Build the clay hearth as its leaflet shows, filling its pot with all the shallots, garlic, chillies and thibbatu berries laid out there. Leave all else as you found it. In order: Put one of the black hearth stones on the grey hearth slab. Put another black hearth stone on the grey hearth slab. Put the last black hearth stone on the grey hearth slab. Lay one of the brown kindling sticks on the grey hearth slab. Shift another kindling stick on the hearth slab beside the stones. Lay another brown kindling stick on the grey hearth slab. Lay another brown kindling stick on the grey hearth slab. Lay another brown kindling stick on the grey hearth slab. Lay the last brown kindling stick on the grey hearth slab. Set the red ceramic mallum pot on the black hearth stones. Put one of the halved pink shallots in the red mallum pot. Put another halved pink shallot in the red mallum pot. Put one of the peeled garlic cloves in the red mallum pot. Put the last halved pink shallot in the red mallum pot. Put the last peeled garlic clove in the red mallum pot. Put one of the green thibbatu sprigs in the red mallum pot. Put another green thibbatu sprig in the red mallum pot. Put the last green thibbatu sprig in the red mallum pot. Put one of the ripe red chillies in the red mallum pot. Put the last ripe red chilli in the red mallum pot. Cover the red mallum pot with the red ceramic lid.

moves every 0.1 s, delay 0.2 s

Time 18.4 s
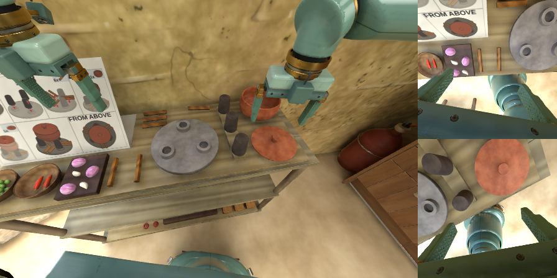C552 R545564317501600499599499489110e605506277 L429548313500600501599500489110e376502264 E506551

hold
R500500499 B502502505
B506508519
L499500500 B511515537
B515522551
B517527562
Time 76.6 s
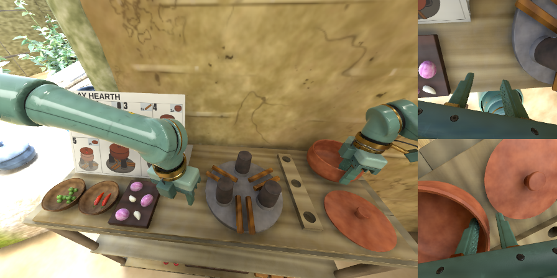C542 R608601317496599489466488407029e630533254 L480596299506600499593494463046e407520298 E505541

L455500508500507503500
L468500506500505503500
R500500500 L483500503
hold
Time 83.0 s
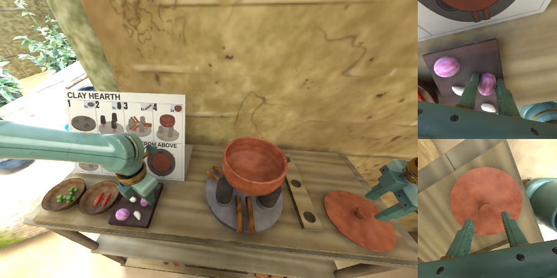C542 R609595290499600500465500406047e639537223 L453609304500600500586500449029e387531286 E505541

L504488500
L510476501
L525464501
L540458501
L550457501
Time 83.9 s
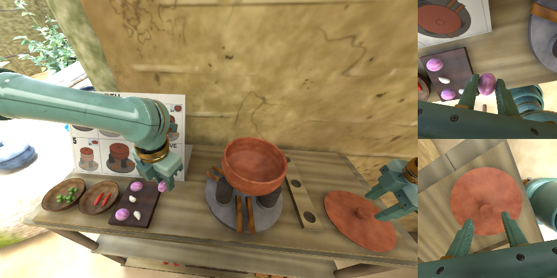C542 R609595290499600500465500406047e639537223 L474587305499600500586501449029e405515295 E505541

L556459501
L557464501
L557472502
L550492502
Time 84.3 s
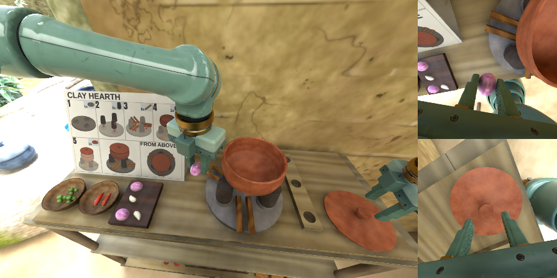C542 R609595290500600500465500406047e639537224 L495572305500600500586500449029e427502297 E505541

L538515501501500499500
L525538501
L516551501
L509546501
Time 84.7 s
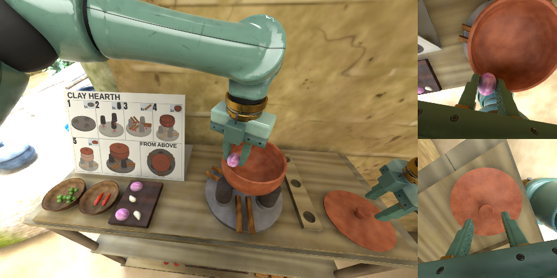C542 R609595290499600500465500406047e639537224 L518566305499600499586500449029e447501297 E505541

L504533500501500499510
L501517500501500499509
hold
L499501500500500500500
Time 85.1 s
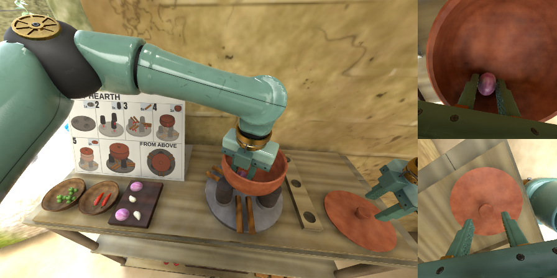C542 R609595290499600500465500406047e639537223 L524583306500600500586500449039e453511301 E505541

hold
hold
L499487500
L499473500
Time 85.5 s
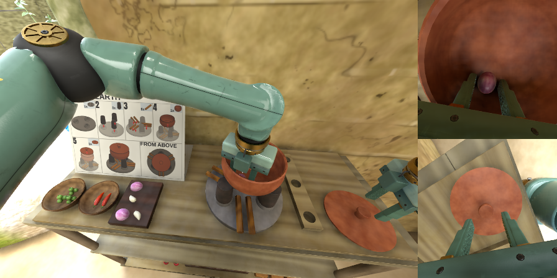C542 R609595290499600500465500406047e639537223 L524585306500600500586500449038e453512301 E505541

L497456500
L491449500500499500516
L474460502500497500500
L456480504500495501500
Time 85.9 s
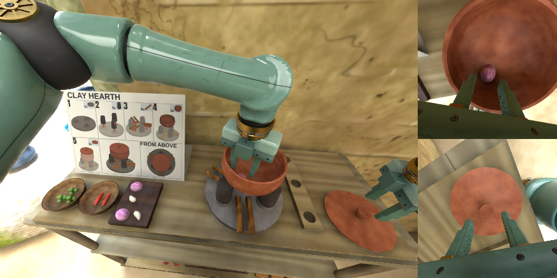C542 R609595290499600500465500406047e639537223 L523575306500600500586500449038e452506299 E505541

L441499507499493501500
L434512507499492500500
L433522506499492500500
L434528506499492501500
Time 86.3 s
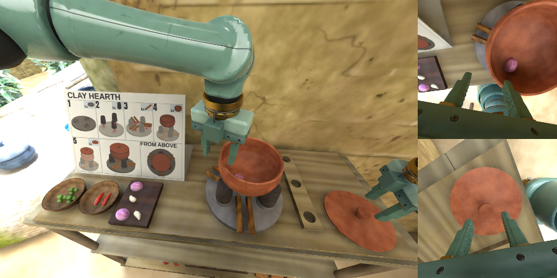C542 R609595290499600500465500406047e639537223 L504565308501600500590500456054e436499297 E505541

L436531506500492501500
L437532506500492501500e446527487
L437532505500492501500
L436533506499493501500
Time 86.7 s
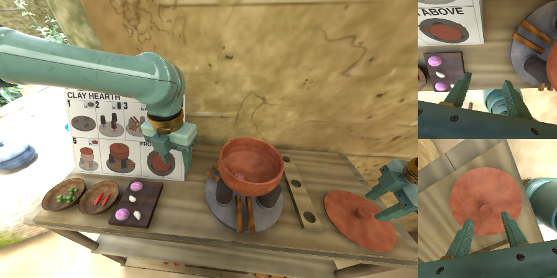C542 R609595290499600500465500406047e639537223 L477576311501600501594499467054e411506294 E505541

L438532505499493501500
L442530505500493501500
L453524504500494501500
L466518502500496501500
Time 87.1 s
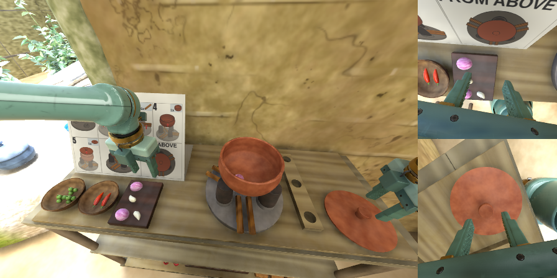C542 R609594290499600500465500406047e639537223 L455587314501600500597499476054e390518285 E505541

L482510501
L494503500500499500500
hold
hold
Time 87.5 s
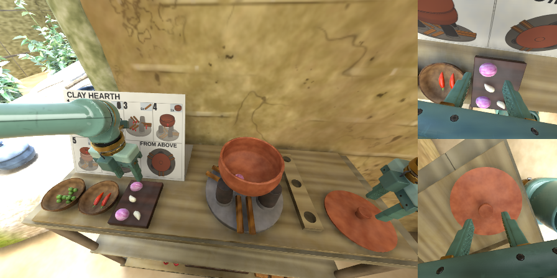C542 R609594290499600500465500406047e639537223 L440595315500600500598500482054e380525277 E505541

L501515499
L501529499
L501534500
L500529500
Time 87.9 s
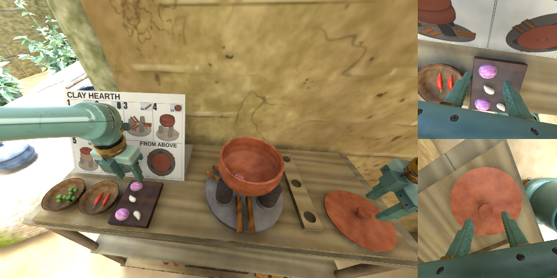C542 R609594290499600500465500406047e639537223 L440599315500600500598500482054e380526278 E505541

L500517499
L500505499501500500500
hold
hold
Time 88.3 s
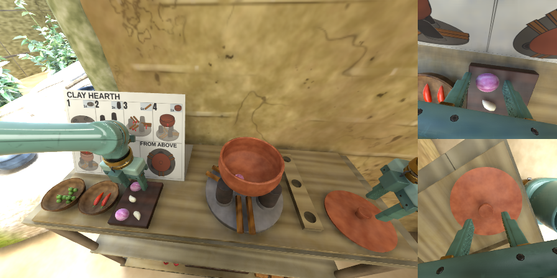C542 R609594290499600500465500406047e639537223 L440609315500600500598500482054e381531280 E505541

L500500500500500500472
hold
hold
L499501499
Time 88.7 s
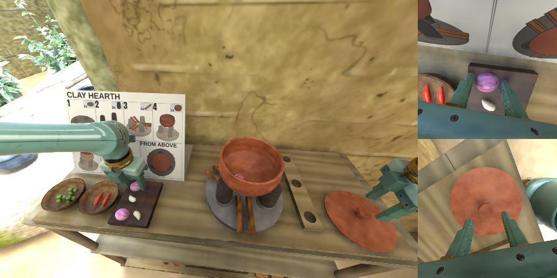C542 R609594290499600500465500406047e639537223 L440609315500600500598500482037e381531280 E505541

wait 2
L506492499
L514481500
L528472500
L541465500
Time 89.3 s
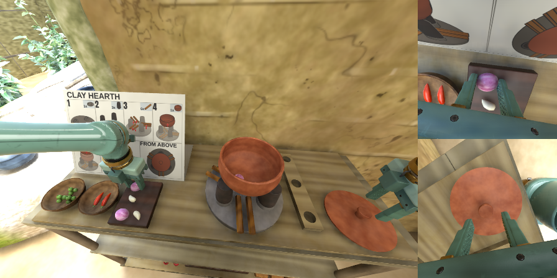C542 R609594290499600500465500406047e639537223 L440609315500600500598500482035e381530280 E505541

L549463500500500501492
L554462500
L554463500
L551465500
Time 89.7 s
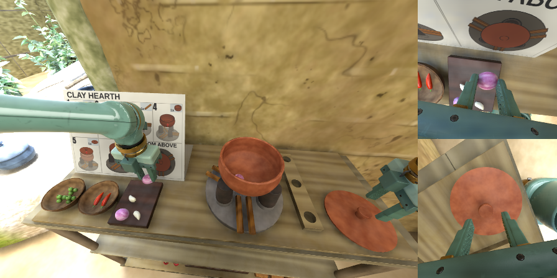C542 R609594290499600500465500406047e639537223 L457594315500600500598500482024e392521288 E505541

L532478500
hold
L499499500500500499503
hold
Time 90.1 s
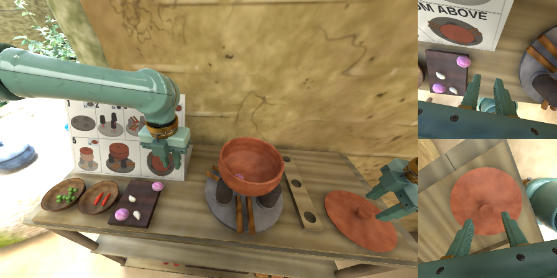C542 R609595290499600500465500406047e639537223 L476581315499600500598501482023e408511295 E505541

hold
L498501499500494500519
L494504499499488500500
L490507499498480500500
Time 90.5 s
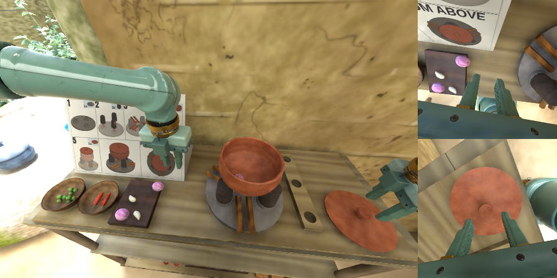C542 R609594290499600500465500406047e639537223 L476581315500600500598500482026e408511295 E505541

L487509499498473500500
L485511499497468500500
L485511499497466499500
L485511499498466499500
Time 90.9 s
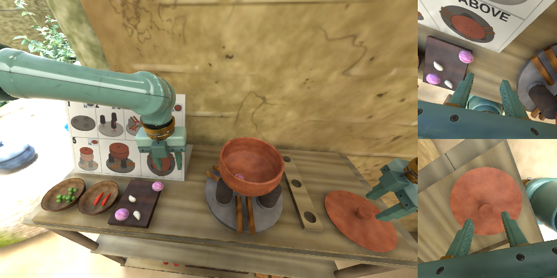C542 R609594290499600500465500406047e639537223 L473583315500600498600500503045e406510294 E505541

L485511499498466499500
L485511499498466498500
L485511499498466498500
L485511499498467498500
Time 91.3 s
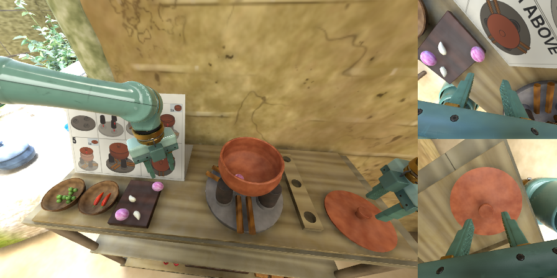C542 R609594290499600500465500406047e639537223 L467588315503600495587500550045e401511291 E505541

L487510500499470498500
L490508500499476498500
L493505500499484499500
L496503500500492500500
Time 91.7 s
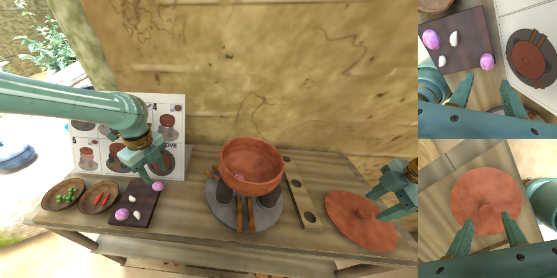C542 R609594290499600500465500406047e639537223 L460593315510599495549500587045e395512287 E505541

L499501499500497500500
hold
L500499500
L499502500
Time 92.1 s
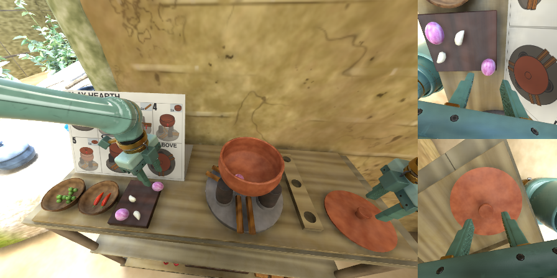C542 R609594290499600500465500406047e639537223 L458595315511599495534500594045e393512286 E505541

L499514500
L499528500
L499533500
L499529500
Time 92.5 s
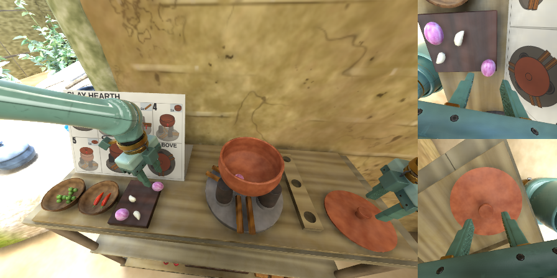C542 R609594290499600500465500406047e639537223 L458597315511599495535500594045e393513287 E505541

L499518499
L500506499501500500500
L500501500
hold
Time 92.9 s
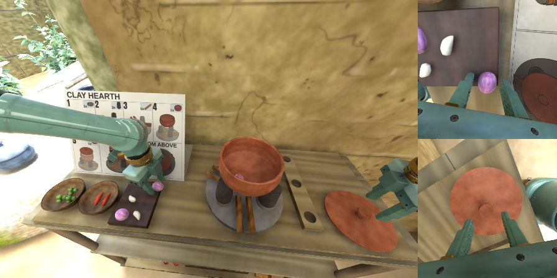C542 R609594290499600500465500406047e639537223 L458609315511599495535501594045e395519290 E505541

L500501500500500499480
hold
hold
hold
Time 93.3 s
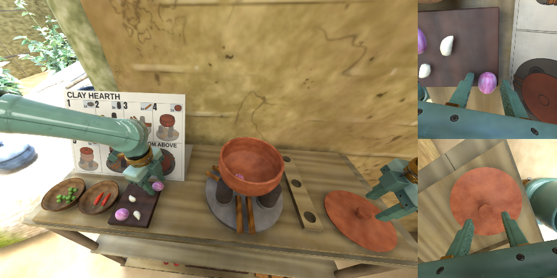C542 R609594290499600500465500406047e639537223 L458609315511599496535500594045e395519290 E505541

hold
L500502499500500500496
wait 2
L504492500500501501500
L511481500500503501500
L524467501501506501500
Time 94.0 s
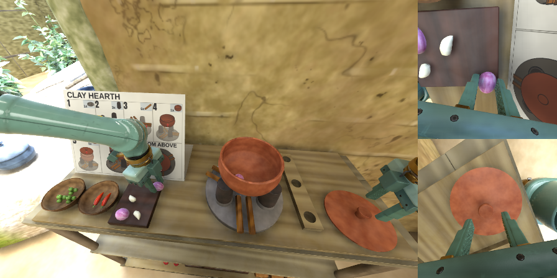C542 R609594290499600500465500406047e639537223 L458609315512599496535500594028e394519290 E505541

L535459501501508502500
L543455502501510502500
L547454503501511502500
L547454503501511502500
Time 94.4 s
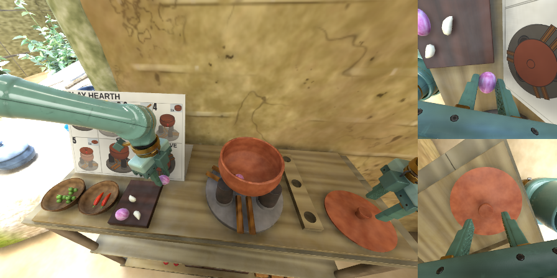C542 R609594290499600500465500406047e639537223 L467597316509599496542499591028e402512292 E505541

L547455503501511502500
L548456502501511502500
L550457502502511502500
L552464503502512502500
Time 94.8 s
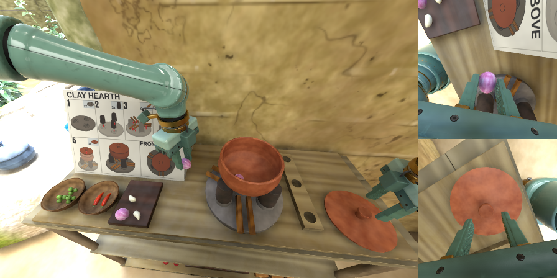C542 R609594290500600500465500406047e639537223 L486578317505600496555500583028e419501294 E505541

L556475504502513502500
L554497503502512501500
L546518503502510501500
L530538502502507500500
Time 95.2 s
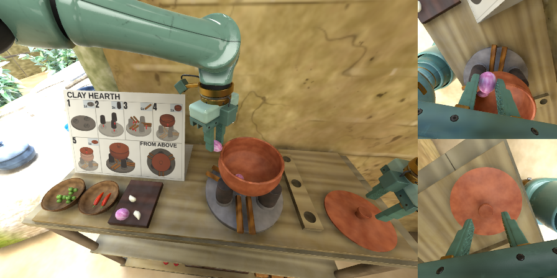C542 R609594290500600500465500406047e639537223 L509563318501600498569501572028e441496295 E505541

L516548502502504500500
L506543501
L502530500501501499510
L500516500501500499509
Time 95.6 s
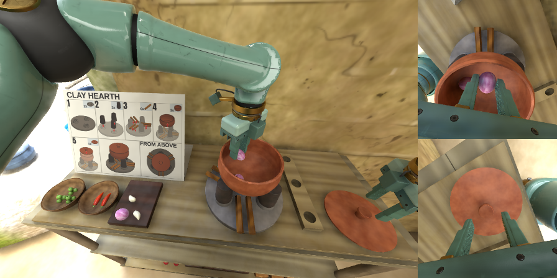C542 R609594290499600500465500406047e639537223 L523576319500600499577501564028e455504298 E505541

L499505500500500500500
hold
hold
hold
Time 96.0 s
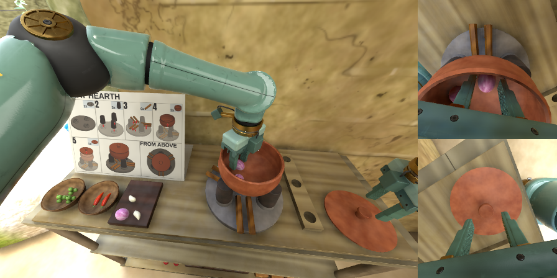C542 R609594290499600500465500406047e639537223 L524584319500600500577500564037e457509300 E505541

L498488499
L496475499500500500487
L491458498501499500500
L484451496500498500500
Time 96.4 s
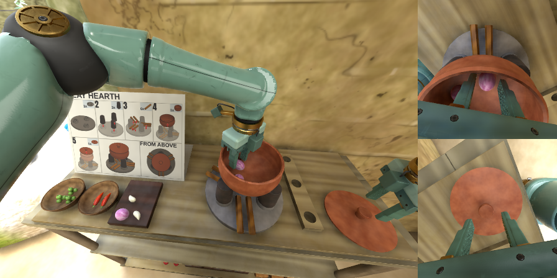C542 R609594290499600500465500406047e639537223 L523582319500600500577500564037e456508299 E505541

L470462494500497500500
L455482491500496500500
L444501490499495500500
L438514488499494500500
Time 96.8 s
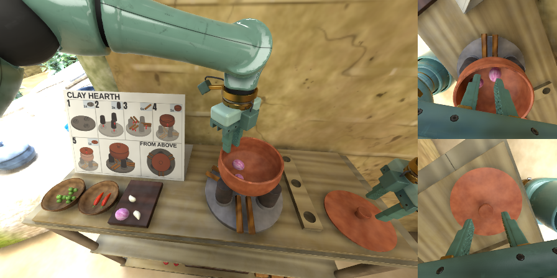C542 R609595290499600500465500406047e639537223 L514565317500600501575499566024e448498296 E505541

L436524487499494501500
L437528487499495501500
L438530487499495501500
L438531487500494501500
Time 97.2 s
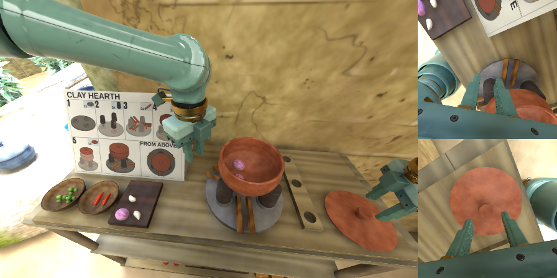C542 R609594290499600500465500406047e639537223 L489571313501600501570499572024e425496293 E505541

L439531487500494501500
L440531487499495500500
L441530488499495500500
L445528488500495501500e452531471
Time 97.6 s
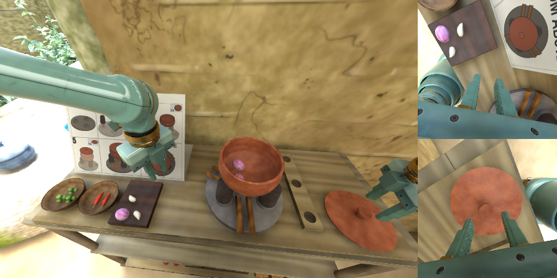C542 R609594290499600500465500406047e639537223 L464584308501600501564499577024e402503287 E505541

L455523490500496501500e462532474
L468517493500497501500e473529480
L483509496e486518489
Le496507497
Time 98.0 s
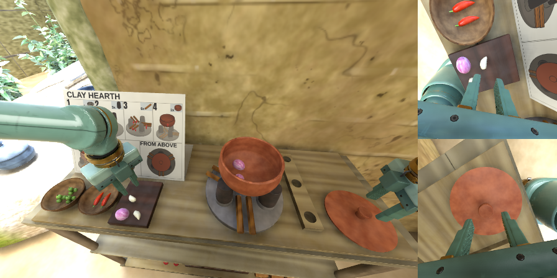C542 R609594290499600500465500406047e639537223 L444594304501600500559499581024e382515276 E505541

hold
hold
L500514500
L501527501
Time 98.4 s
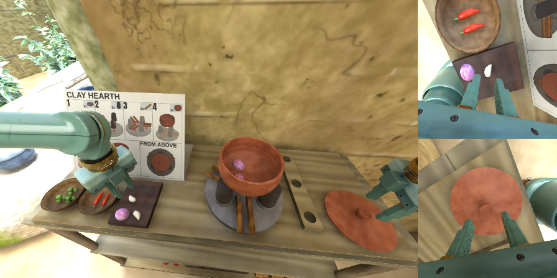C542 R609594290499600500465500406047e639537223 L441595304500600501558499581024e378520273 E505541

L501531500
L501527499e502519507
L500516499500500500500e499515503
L500505500
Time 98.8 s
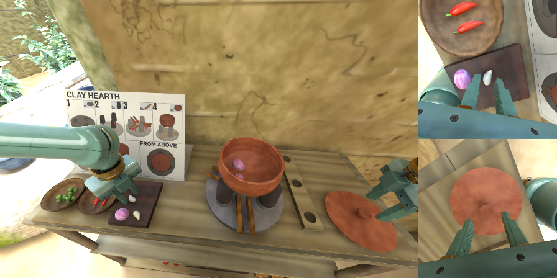C542 R609594290499600500465500406047e639537223 L441606304500600500558500581024e379524276 E505541

hold
hold
L500499499500500500484
hold
